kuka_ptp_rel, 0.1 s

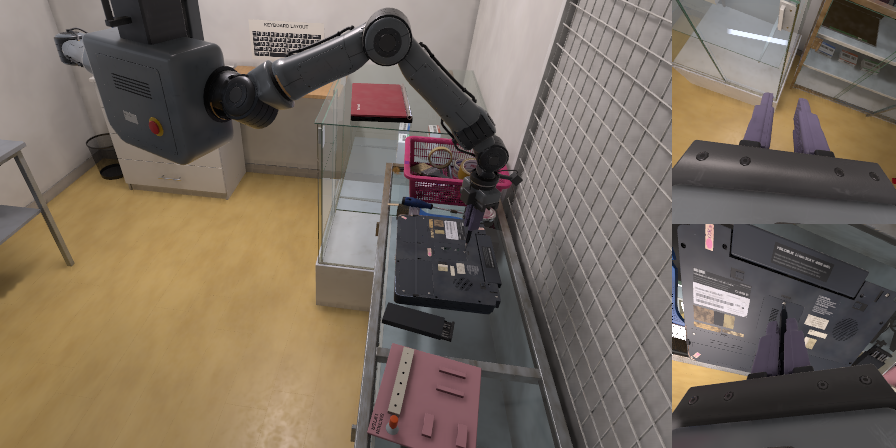R joints -35 131 -47 80 0 42 -26, 294 -755 1088, 0 0 -100, -61 -80 0, 9. L joints 60 83 -64 123 -43 9 -105, 478 259 1164, 43 -61 -67, -82 -57 0, 26. Torso joints 545. Base. Camera -663 -917 1758, 68 42 -60, 53 -84 2

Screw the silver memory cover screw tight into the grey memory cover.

R: PTP_REL {A1 -1.67, A2 0.86, A3 -1.23, A4 -0.16, A5 3.80, A6 -0.16, A7 -8.59}
R: GRIP(0.3)
